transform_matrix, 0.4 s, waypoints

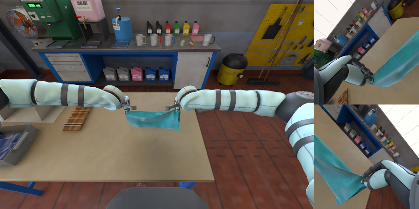R 495 -103 1033, 0 0 -100, 100 0 0, 0, tips 14 38 102, 18 47 105, 3 41 102. L 495 155 1034, 0 0 -100, -100 0 0, 0, tips 12 -31 105, 18 -43 106, 4 -41 105. Base. Head 0 45. Camera 87 0 1503, 69 0 -72, 0 -100 0
right matrix: 0.001 1.000 0.001 0.495 1.000 -0.001 -0.002 -0.103 -0.002 0.001 -1.000 1.033; gripper: 0.000; thumb: 0.014 0.038 0.102; index: 0.018 0.047 0.105; middle: 0.003 0.041 0.102
left matrix: 0.005 -1.000 0.002 0.495 -1.000 -0.005 0.004 0.155 -0.004 -0.002 -1.000 1.034; gripper: 0.000; thumb: 0.012 -0.031 0.105; index: 0.018 -0.043 0.106; middle: 0.004 -0.041 0.105
base: 0.000 0.000 0.000
head: 0.001 0.785

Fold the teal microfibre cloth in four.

right matrix: 0.001 1.000 0.001 0.507 1.000 -0.001 -0.002 -0.103 -0.002 0.001 -1.000 1.039; thumb: 0.018 0.067 0.084; index: 0.016 0.023 0.092; middle: 0.004 0.035 0.099
left matrix: 0.006 -1.000 0.000 0.506 -1.000 -0.006 0.004 0.155 -0.004 0.000 -1.000 1.040; thumb: 0.018 -0.070 0.081; index: 0.015 -0.016 0.090; middle: 0.004 -0.028 0.097
